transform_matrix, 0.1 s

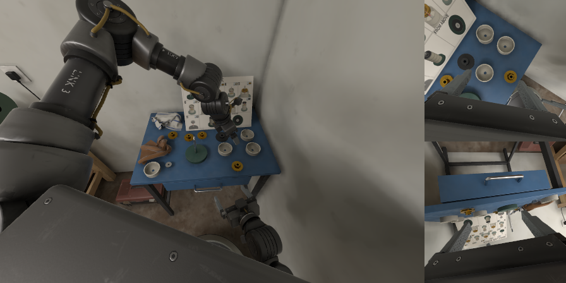R 346 19 870, 67 57 -47, -65 76 0, 110. L 565 81 991, 33 -26 -91, -73 -68 -7, 100. Base. Head 18 50. Camera 123 24 1455, 61 20 -77, 31 -95 0
right matrix: -0.360 -0.647 0.672 0.346 -0.301 0.762 0.573 0.019 -0.883 0.004 -0.469 0.870; gripper: 0.110
left matrix: 0.604 -0.726 0.329 0.565 -0.681 -0.684 -0.260 0.081 0.414 -0.067 -0.908 0.991; gripper: 0.100
base: 0.000 0.000 0.000
head: 0.313 0.874

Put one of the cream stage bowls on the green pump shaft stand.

left matrix: 0.690 -0.608 0.392 0.572 -0.567 -0.791 -0.229 0.086 0.450 -0.064 -0.891 0.972
